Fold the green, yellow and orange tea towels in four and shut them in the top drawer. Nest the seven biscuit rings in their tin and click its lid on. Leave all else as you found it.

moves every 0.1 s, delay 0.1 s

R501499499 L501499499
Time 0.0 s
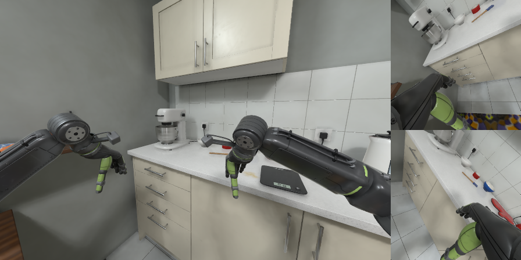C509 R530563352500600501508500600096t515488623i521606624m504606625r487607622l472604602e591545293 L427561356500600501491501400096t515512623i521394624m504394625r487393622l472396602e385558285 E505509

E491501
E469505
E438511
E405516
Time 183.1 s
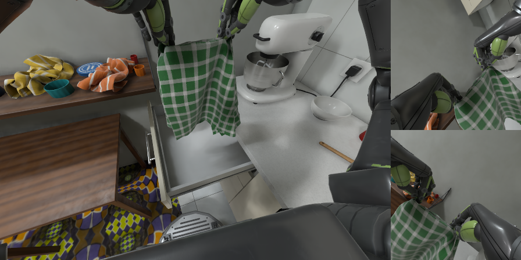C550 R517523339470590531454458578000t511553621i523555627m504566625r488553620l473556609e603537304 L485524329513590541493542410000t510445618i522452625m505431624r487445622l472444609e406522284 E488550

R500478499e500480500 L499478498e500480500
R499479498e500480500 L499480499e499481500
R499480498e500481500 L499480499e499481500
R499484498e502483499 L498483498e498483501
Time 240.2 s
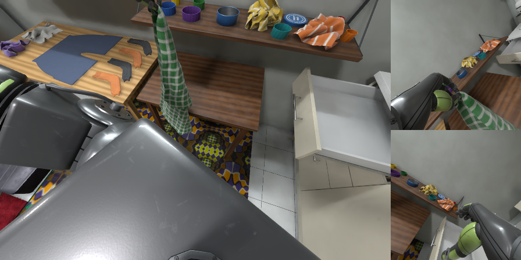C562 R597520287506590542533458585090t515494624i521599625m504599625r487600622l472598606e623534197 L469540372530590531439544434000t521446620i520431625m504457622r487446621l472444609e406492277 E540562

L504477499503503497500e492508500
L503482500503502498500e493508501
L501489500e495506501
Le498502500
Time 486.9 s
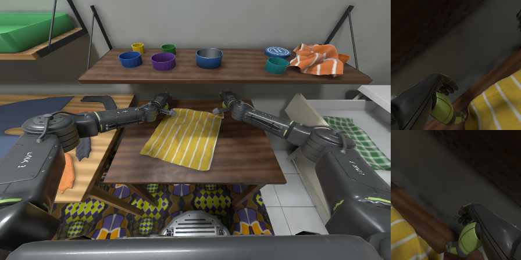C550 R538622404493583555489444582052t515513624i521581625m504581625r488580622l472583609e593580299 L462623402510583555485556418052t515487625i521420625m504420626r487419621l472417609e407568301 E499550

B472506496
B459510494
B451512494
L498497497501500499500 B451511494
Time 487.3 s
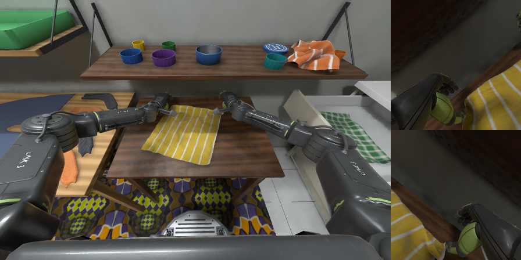C550 R538623402493583555489444582052t515513624i521581625m504581625r488580622l472583609e593579296 L462623401510583554484555418052t515487625i521420625m504420626r487419621l472417609e406567298 E499550

B460509495
B474506496
B490502498
hold
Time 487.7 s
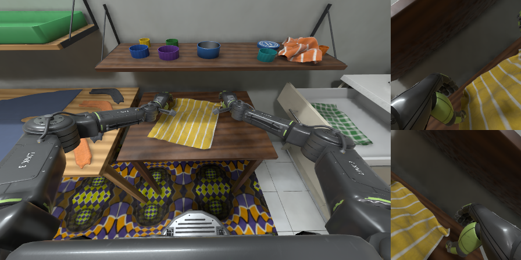C550 R538621405493583556489444582052t515513624i521581625m504581625r488580622l472583609e593580302 L462622404511582556485557419052t515487625i521420625m504420626r487419621l472417609e408569304 E499550

hold
hold
L499496495
hold
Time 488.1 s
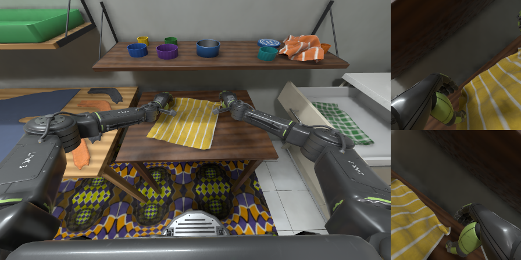C550 R538623404493583555489444582052t515513624i521581625m504581625r488580622l472583609e592580298 L462623402511583555485556418052t515487625i521420625m504420626r487419621l472417609e407568300 E499550

hold
hold
hold
hold
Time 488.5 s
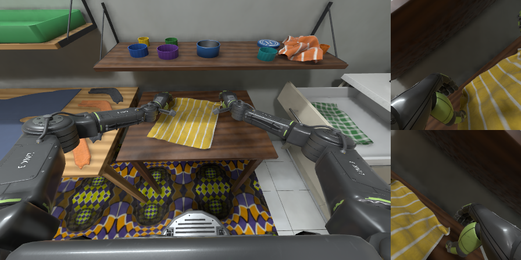C550 R538622404493583555489444582052t515513624i521581625m504581625r488580622l472583609e593580299 L462622402511583555485556419052t515487625i521420625m504420626r487419621l472417609e407568301 E499550

R497498491498500500500t500501500i500499500r500498500l500497500 L497498493498501501500m500501500r500503500l500503500
R493498482496500499500t501509500i500495500m500498500 L493498488496503502500t500492499i500504499m500503499
R489499473494500499500t500503500i500497500m500497500r500498500 L489498483494505502500t500497500i500503500m500503500
R486500466492500499500t501511499i500494500m500496500 L487499478493507503500t501490499i500506500m500503500
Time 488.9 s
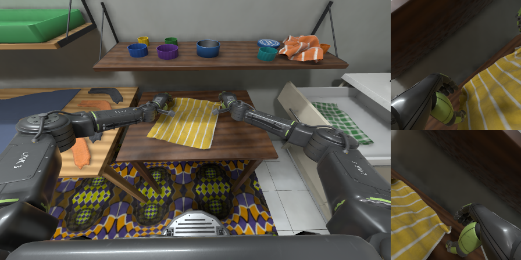C550 R537622400493584553489447584049t515516624i521579625m504580625r488579622l472580609e594579298 L460623400510584552483553417049t515485624i521421625m504421625r487421621l472420609e405566300 E499550

R484500462490500499500t500498500i500500501m500498500e507491499 L484499475491507503500t500502500i500500501m500501500
R483500460489500499500i500501500e505491500 L484499473490507504500i500499500
R483500459489501499500e503492501 L484499473490508504500m500499500
R483500458489501498500 L484499473490508504500
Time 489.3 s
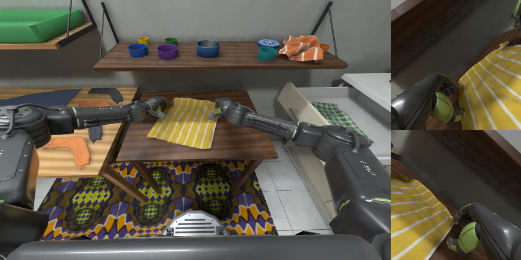C550 R531623387494590543488457589041t515520624i521576626m504577625r488578622l472580609e598576297 L455623391511590542473544414042t515481624i521424626m504424625r487422621l472420609e397556296 E499550

R483500459489500498500 L484499473490508504500
R483500460490500499500 L485499474490508504500
R486500468492500499500 L488500479492506503500
R490500476493500499500 L492499485494504502500
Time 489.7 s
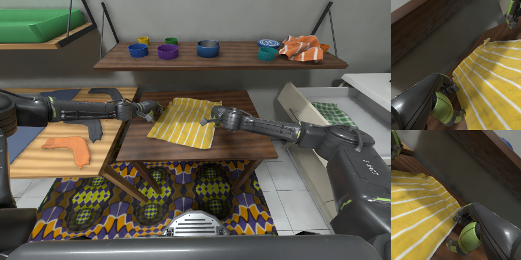C550 R523624367497596527488473596045t515517624i521577625m504577625r488578622l472580609e598575298 L447624378509596526459527413046t515484624i521423625m504423625r487422621l472420609e395542293 E499550

R492499481494500500500e498496503 L493499488495503502500
R493499482495500500500e497496503 L494499488495504502500e505486500
R494500483496500499500 L494499488496503502500e500492498
R494500484496500499500 L494499490497502502500e497498497
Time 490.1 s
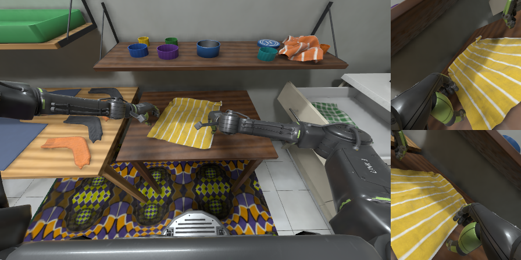C550 R519624357498598518488482598045t515517624i521577625m504577625r488578622l472580609e597574299 L444624372507598517453518414046t515484624i521423625m504423625r487422621l472420609e396535293 E499550

R494499485496500500500 L495499491497503501500e497499497
R494499486497500500500 L495499491497503501500e497499497
R494499487497500500500 L495499491497503502500e498496497
R495500485496500499500 L497500489496503502500e492504494
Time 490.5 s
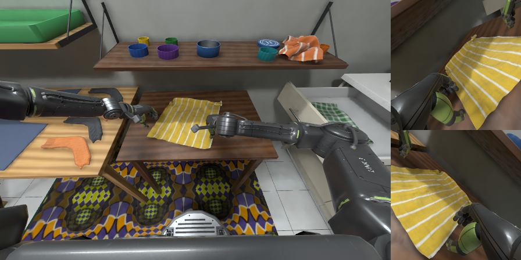C550 R517624351498599513488487598045t515517624i521577625m504577625r488578622l472580609e596574299 L441624368506599512450513415046t515484624i521423625m504423625r487422621l472420609e394534291 E499550

R494499483496500499500 L497499487496503501500e484514489
R495499486497500499500 L496499489497503501500e484516489
R497499493498500500500 L498499494e492508494
Le499503500
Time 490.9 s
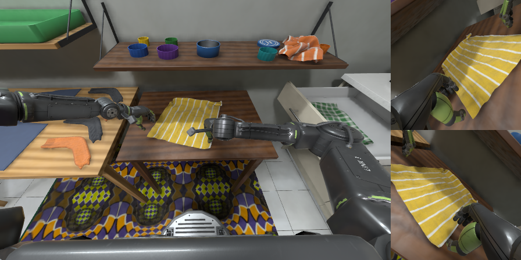C550 R514625344500600508488492599045t515517624i521577625m504577625r488578622l472580609e594574301 L439624363504600507446508416046t515484624i521423625m504423625r487422621l472420609e389537287 E499550

hold
hold
hold
R500508501499500500500 L503507501498500501500
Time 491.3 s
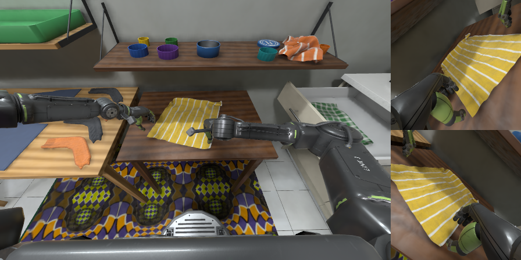C550 R514625344499600507488493599045t515517624i521577625m504577625r488578622l472580609e594574301 L439625363504600506445507417046t515484624i521423625m504423625r487422621l472420609e388538287 E499550

R500517504498501500500 L505517503e504518508
R501521506497501500500 L506522505497500502500e505523509
R501521506497501500500 L505521505497501502500e505523508
R500520505497501500500 L507519504498501502500e507521509
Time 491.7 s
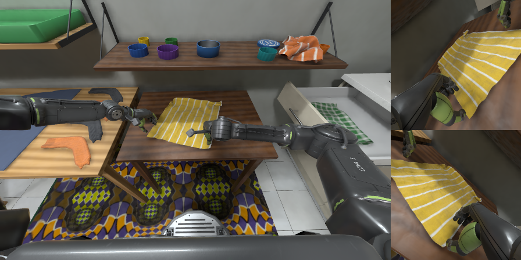C550 R514630345499600505489495599045t515517624i521577625m504577625r488578622l472580609e592577301 L440630364503600504445505417046t515484624i521423625m504423625r487422621l472420609e390543290 E499550

R500519504498501500500 L506518503498500502500e506520507
R501512502 L504511502e504514504
R501503501500500500500 Le503505503
R501499499
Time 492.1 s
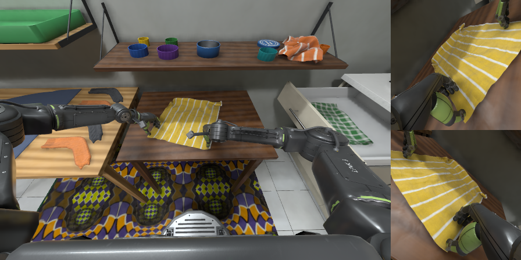C550 R514639348500600501490499600045t515517624i521577625m504577625r488578622l472580609e590580300 L442639366500600500445500417046t515484624i521423625m504423625r487422621l472420609e392551292 E499550

hold
hold
hold
R501500499 L501500499
R501501499 L501501499
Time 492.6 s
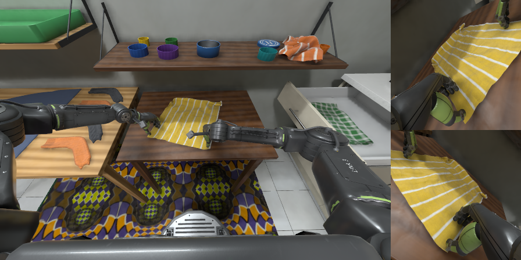C550 R514639348500600500490500599045t515517624i521577625m504577625r488578622l472580609e590580300 L442639366500600500445500417046t515484624i521423625m504423625r487422621l472420609e393551292 E499550

R500502499 L501502499
R500503499 L500502499
R500503499 L500502499
R501502499 L500502499
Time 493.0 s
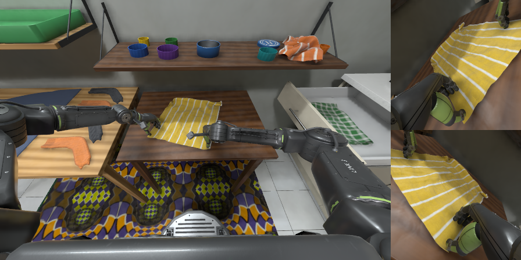C550 R514640348500600500490500600045t515517624i521577625m504577625r488578622l472580609e590581300 L442640366500600500444500417046t515484624i521423625m504423625r487422621l472420609e393552293 E499550

R501502499 L501502499
R500503499 L501503498
R500504499 L500503498
Lt500499500
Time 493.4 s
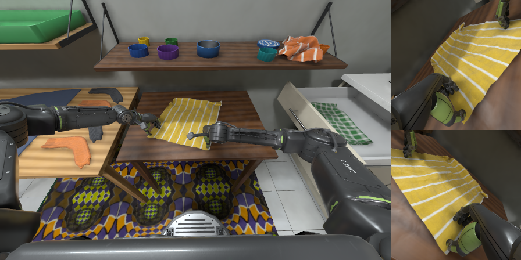C550 R514641348500600501490499600046t515516624i521577625m504577625r488578622l472580609e590581300 L442640367500600501445501417046t515484624i521423625m504423625r487422621l472420609e393552293 E499550

Lm500499501
hold
Rm501501501
Rt500500501
Ri500500501 Lm500498501
Rt500505500i500496500m500496500r500495500l500495500 Lt500495500i500505500m500504500r500505500l500506500
R501503499i500495500m500495500
Ri500494500r500494500l500495500 L500504498t500495500i500505500m500504500r500505500l500506500
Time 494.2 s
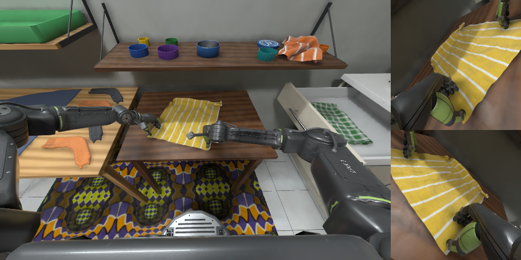C550 R514640349500600500490500600045t515517625i521576626m504576625r488577622l472578609e590581301 L442640367500600501445501417045t515483624i521424625m504424625r487423621l472422609e393553293 E499550

Rt500505500i500495500m500495500r500494500l500495500 Lt500496500i500505500m500504500r500505500l500506500
Rt500505500i500495500m500495500r500494500l500495500 Lt500496500m500504500r500505500l500506500
R501502498i500494500m500495500r500494500l501495500 L500503498t501496500i500505500m500504500r500505500l500505500
Rt500505500i500495500m500495500r500494500l501495500 Lt501495500i500505500m500504500r500505500l500505500
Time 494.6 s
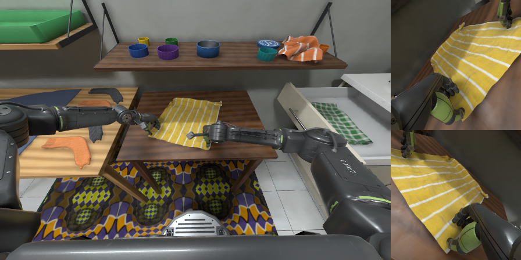C550 R514640349500600500490500599035t515520624i521570625m504570625r488569622l472571609e590581301 L442640367500600500445500417036t514480624i521430625m504429625r487430621l472430609e393553294 E499550

R501503499t500505500i500494500m500495500r500494500l500495500 Li500505500m500504501r500505500l500505500
Rt500506500i500494500m500495500r500494500l500495500 Lt500495500i500505500m500504501r500505500l500505500
Rt501506500i500494500m500495500r500494500l500495500 Lt500495500i500505500m500505500r500505500l500505500
R501503499t501507500i500494500m500495500r500494500l500495500 L499504497t500495500i500505500m500505500r500505500l500505500
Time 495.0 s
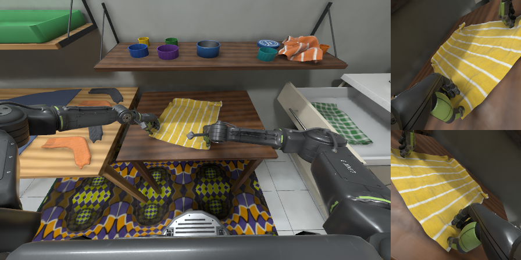C550 R514640348500600500490500599026t514523625i521564626m504563625r488561622l472565609e590581301 L442640367500600500445500417027t515476624i521435625m504434625r487436621l472436609e393553294 E499550

Rt501507499i500493499m500495500r500494499l500495500 Lt500495500i500506500m500505500r500505500l500505500
R501502499t500508499i500493499m500495500r500494499l500495500 Lt500494500i500506500m500505500r500505500l500505500
Rt500507500i500493500m500495500r500494500l500495500 Lt500494500i500506500m500505500r500505500l501505500
R501502499m500495500l500495500 Lt500494500i500507500m500505500r500505500l501505500
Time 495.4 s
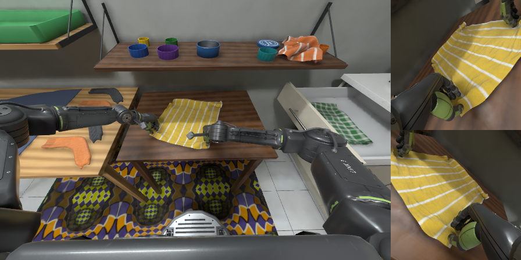C550 R514640348500600500490500599012t515529624i521557626m504557625r488554621l472559609e590581301 L442640367500600501445501417015t515471625i521441626m504440625r487443622l472443609e393553293 E499550

R501503499t500505500i500493499m500495500r500495500l500494500 Lt500494500i500507499m500505500r500505500l500505500
Rt500507500i500493498m500495500l500494500 L499503496t500494500i500508499m500505500r500505500l500505500
Rt500507500m500495500 Lt500493500i500508498m500505500r500505500
Rt501505499i499497499m500499499l501497500 L499504498t500493500m500506500r500504500
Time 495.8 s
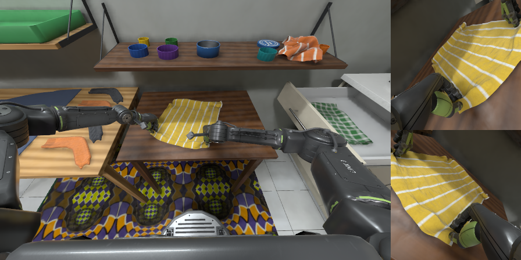C550 R514640349499600501490499599003t515533625i522551626m504552626r487548622l472552610e590581301 L442640367500600500445501417004t515465625i522448626m504445626r487449622l472449609e393553293 E499550

Rt502518494i498490496m500495497 Lt501496499m500507499
R501503498t503530488i497483493m500491496 Lt501492498i499504499m500503499
Rt505537482i497479490m501489494 L499504497t502480493i498510496m501505497
Rt505536483 Lt503468487i497516493m501508495
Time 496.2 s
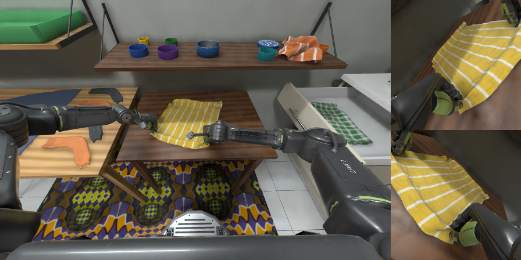C550 R514640349500600501490499599000t515535625i522550626m504551626r487548622l473549610e590581301 L442640367500600501444501417001t515465626i522450626m504449626r487453622l473451609e393553294 E499550

R501503498 Lt505460481i497519491m501510494
hold
Rm498489495
L499503499i497519491
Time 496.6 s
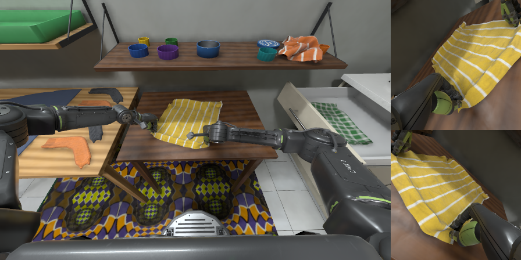C550 R514640349500600501490499599000t515536625i522550626m507551625r487548622l473549610e590581301 L442640367500600500445500417000t513462625i521451625m504450625r487453622l473451609e393552293 E499550

hold
hold
hold
Lt506464482
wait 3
R501504499 L500502498
hold
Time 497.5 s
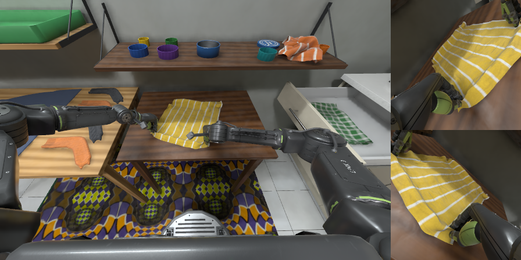C550 R514640349500600501490499599000t515536625i522550626m505551626r487548622l473549610e590581301 L442640367500600500445500417000t513461625i522451625m504450625r487453622l473451609e393552293 E499550

R501503498 L500503499
hold
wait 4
R502496498 L500496497500500499500e496503497
R503487498501499500500 L501488496501500499500e491500493
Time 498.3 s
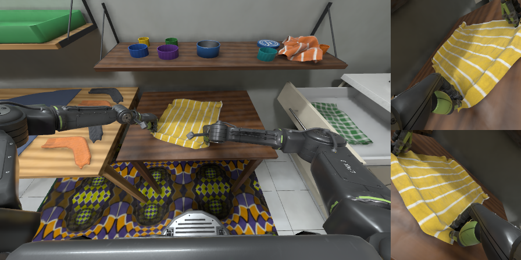C550 R514640349500600501490499599000t515536625i522550626m505551626r487548622l473549610e590581301 L442640367500600500445500417000t513461625i522451625m504450625r487453622l473451609e393552293 E499550

R503476499503498500500 L502477496503499498500e489496490
R504469498504498500500 L502468495504499498500e489488489
R505465498505498501500 L503464494504499498500e489485488
R506463498504498501500 L505463492504498498500e490484488
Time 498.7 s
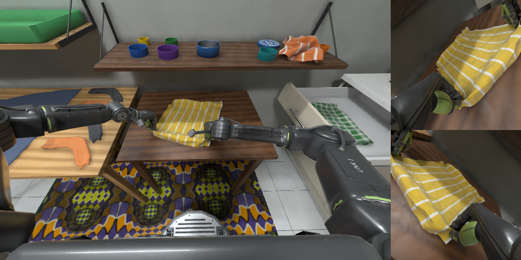C550 R515632348500600504488496599000t515536625i522550625m504551626r487548622l473549610e593577300 L443632365503600504445504416000t513461625i522451625m504450625r487453622l473451609e389550288 E499550

R508462498504498500500 L508463491503497498500e491484488
R511463498503498500500 L510463491503497498500e493486490
R512464497503497501500 L511464490503498498500e494486490
R513464497503497501500 L512464489502498498500
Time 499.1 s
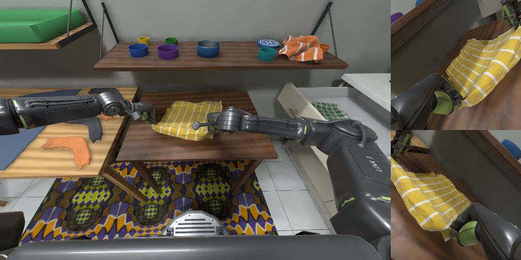C550 R517618347499600510485490598000t515536625i522550625m504551626r487548622l473549610e598570299 L445618363505600508448510415000t513461625i522451625m504450625r487453622l473451609e384543283 E499550

R513464497503497501500 L512464489502497499500
R512464497503497501500 L512464489503497499500
R512465496503497500500 L512465489502497499500
R513464497503498500500 L511464489502497498500
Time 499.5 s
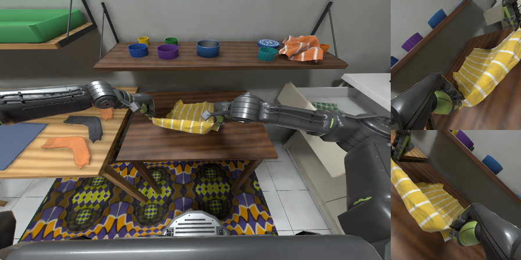C550 R523601347497599515480485597000t515536625i522550625m504551626r487548622l473549610e605563296 L450601358507599514453515413000t513461625i522451625m504450625r487453622l473451609e382538279 E499550

R513464497502498501500e512481491 L511464489502497498500
R512464496502497501500e512481490 L511464489503497499500e501485495
R512464496503497501500e511483490 L511464489502498499500
R512464496503498501500 L511464488502498499500
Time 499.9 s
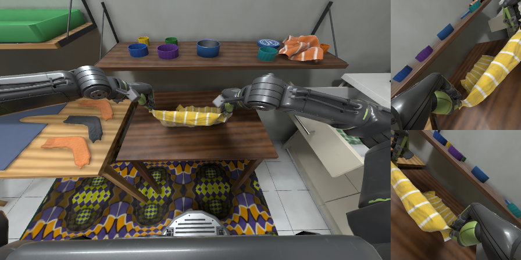C550 R528587346496598518477482596000t515536625i522550625m504551626r487548622l473549610e610555292 L454587354508598517457519412000t513461625i522451625m504450625r487453622l473451609e381533276 E499550

R511465494502498500500 L511465487502498499500
R510465493502497500500 L510464487502498499500
R509465493 L509465486501498499500
R509465492501498500500 L509465485501498500500e504482495
